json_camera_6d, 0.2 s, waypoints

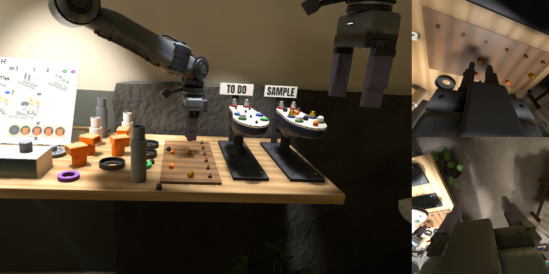R 240 -71 522, -6 96 27, 8 28 -96, 94. L -48 -6 1004, -6 96 27, 21 28 -94, 27. Base. Camera 345, 6 -96 -27
{"right": {"position": [0.240, -0.071, 0.522], "rotation": [0.995, 0.038, 0.096, 0.081, 0.278, -0.957], "gripper": 0.094}, "left": {"position": [-0.048, -0.006, 1.004], "rotation": [0.976, 0.004, 0.216, 0.207, 0.276, -0.939], "gripper": 0.027}, "base": [0.000, 0.000, 0.000]}

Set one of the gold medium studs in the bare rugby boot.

{"right": {"position": [0.240, -0.071, 0.522], "rotation": [0.995, 0.038, 0.096, 0.081, 0.279, -0.957], "gripper": 0.094}, "left": {"position": [-0.052, 0.008, 1.006], "rotation": [0.938, -0.031, 0.346, 0.340, 0.281, -0.897], "gripper": 0.027}, "base": [0.000, 0.000, 0.000]}
